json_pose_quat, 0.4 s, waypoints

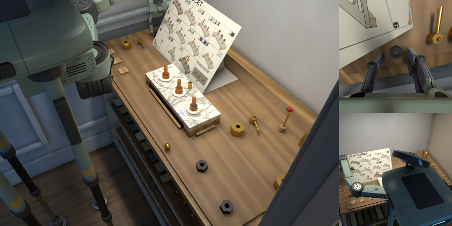R 675 399 67, 0 0 -100, -96 27 0, 56. Base. Camera 80 -755 838, 34 59 -73, 87 -50 0
{"arm": {"position": [0.675, 0.399, 0.067], "rotation": [0.003, 0.605, -0.796, 0.001], "gripper": 0.056}, "base": [0.000, 0.000, 0.000]}

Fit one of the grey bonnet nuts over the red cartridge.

{"arm": {"position": [0.673, 0.400, 0.034], "rotation": [0.001, 0.600, -0.800, -0.001]}}
